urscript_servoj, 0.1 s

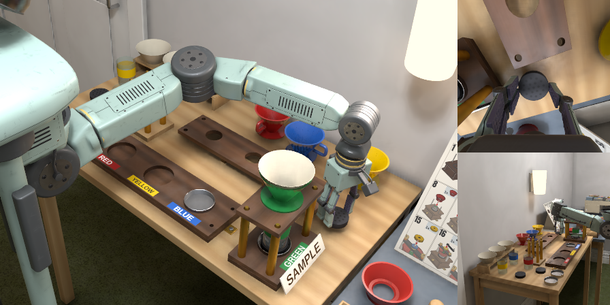R joints 6 103 97 72 75 87 32, 682 -419 46, 0 0 -100, 94 -34 0, 56. Torso joints 604. Base. Camera -180 -765 906, 62 48 -62, 65 -76 6
servoj([0.1118, 1.8023, 1.6983, 1.2634, 1.3126, 1.5201, 0.5654])
rq_move(137)
set_torso([0.604])
set_base([0.000, 0.000, 0.0000])

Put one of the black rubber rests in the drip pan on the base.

servoj([0.0538, 1.8442, 1.6635, 1.2924, 1.2829, 1.5573, 0.5875])
rq_move(143)
set_base([0.000, 0.000, 0.0001])
